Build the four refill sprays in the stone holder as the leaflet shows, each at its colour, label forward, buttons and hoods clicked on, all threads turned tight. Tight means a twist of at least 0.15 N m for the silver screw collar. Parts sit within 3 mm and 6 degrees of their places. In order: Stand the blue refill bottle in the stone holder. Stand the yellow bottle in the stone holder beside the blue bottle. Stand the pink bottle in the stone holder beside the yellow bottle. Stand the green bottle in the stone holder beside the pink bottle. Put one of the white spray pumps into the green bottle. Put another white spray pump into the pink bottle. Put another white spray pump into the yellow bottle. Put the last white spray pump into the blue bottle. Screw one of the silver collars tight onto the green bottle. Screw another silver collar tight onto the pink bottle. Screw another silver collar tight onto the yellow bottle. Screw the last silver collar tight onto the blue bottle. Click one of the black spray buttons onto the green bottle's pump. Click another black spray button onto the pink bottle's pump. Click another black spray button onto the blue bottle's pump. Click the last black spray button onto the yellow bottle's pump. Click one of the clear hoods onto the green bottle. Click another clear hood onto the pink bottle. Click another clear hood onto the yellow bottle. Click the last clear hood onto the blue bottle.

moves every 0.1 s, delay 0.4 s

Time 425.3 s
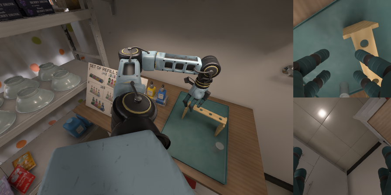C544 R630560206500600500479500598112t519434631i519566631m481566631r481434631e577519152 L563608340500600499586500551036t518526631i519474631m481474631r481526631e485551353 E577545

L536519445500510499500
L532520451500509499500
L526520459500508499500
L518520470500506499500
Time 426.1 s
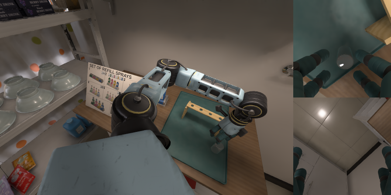C544 R629560206500600500479500598112t519434631i519566631m481566631r481434631e576519152 L587621305499600500596501530036t518526631i519474631m481474631r481526631e521560347 E577545

hold
hold
hold
hold
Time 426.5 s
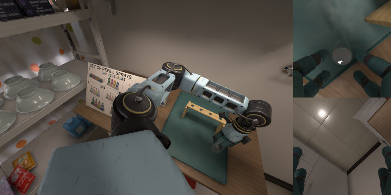C544 R629560206500600500479500598112t519434631i519566631m481566631r481434631e576519152 L590625301500600500596500528036t518526631i519474631m481474631r481526631e526562344 E577545

L499500500
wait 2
L499501500
L498507500
L498514500
L498518500
L498520500
L499519499
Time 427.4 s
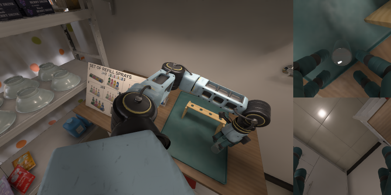C544 R629560206500600500479500598112t519434631i519566631m481566631r481434631e576519152 L590625302500600500596500528036t518526631i519474631m481474631r481526631e526563344 E577545

L499517499
L499511499
hold
hold
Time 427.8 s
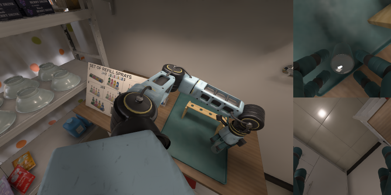C544 R629560206500600500479500598112t519434631i519566631m481566631r481434631e576519152 L589632302500600500596500528036t518526631i519474631m481474631r481526631e526565344 E577545

hold
hold
Lt500495500i500505500m500505500r500494500
hold
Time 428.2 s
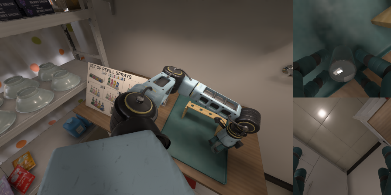C544 R629560206500600500479500598112t519434631i519566631m481566631r481434631e576519152 L589635302500600500596500528036t518526631i519474631m481474631r481526631e526566343 E577545

Lt500495500i500505500m500505500
Lt500494500i500505500m500505500r500494500
Lt500495500i500505500m500505500r500494500
Lt500494500i500505500m500505500
Lt500498499i500502499m500502499r500498499
Lt500495498i500508497m500508497r500492497
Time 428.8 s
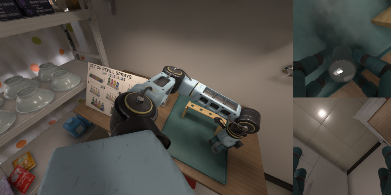C544 R629560206500600500479500598112t519434631i519566631m481566631r481434631e576519152 L589635302500600500596500528026t518521631i519479631m481478631r481521631e526566343 E577545

L499500500t500491496i500514494m500514494r500486494
Lt500489496i500517493m500517494r500483493
L499494500i500516494
L499485500t500491497m500515495
L496471503
L492458509e492481508
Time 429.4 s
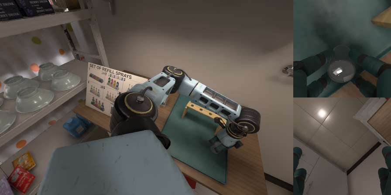C544 R629560206500600500479500598112t519434631i519566631m481566631r481434631e576519152 L589635302500600500596500528017t519516631i519482630m481482630r481516631e526566343 E577545

L484452519
L475453530
L467461540
L461469546
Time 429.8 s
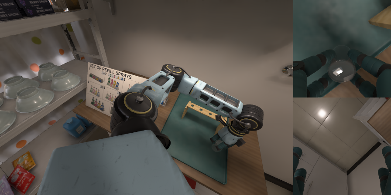C544 R629560206499600500479500598112t519434631i519566631m481566631r481434631e576519152 L589629302500600500596500528016t519515630i519483630m481483630r481516630e525565344 E577545

L458477550
L457480551
L457482552
L457483551
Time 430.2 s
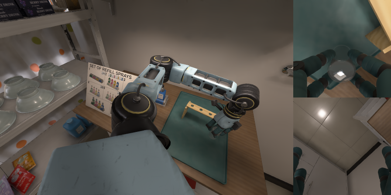C544 R629560206499600500479500598112t519434631i519566631m481566631r481434631e576519152 L579613315501600500596499528016t519515630i519483630m481483630r481516630e510556351 E577545

L456483552
L456483552
L456483552
L456483551e459494489
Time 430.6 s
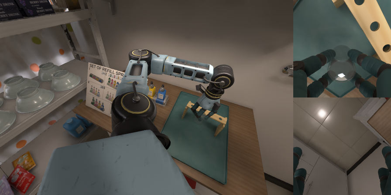C544 R630560206499600500479500598112t519434631i519566631m481566631r481434631e577519152 L566608331501600499596499528016t519515630i519483630m481483630r481516630e495553353 E577545

L456483551e464497488
L457483551
L457484551
L457483551
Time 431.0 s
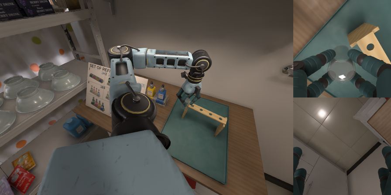C544 R630560206500600500479500598112t519434631i519566631m481566631r481434631e577519152 L550601351501600499596500528016t519515630i519483630m481483630r481516630e473548350 E577545

L456483551
L456483551
L457485551e493499496
L458489550e495502497
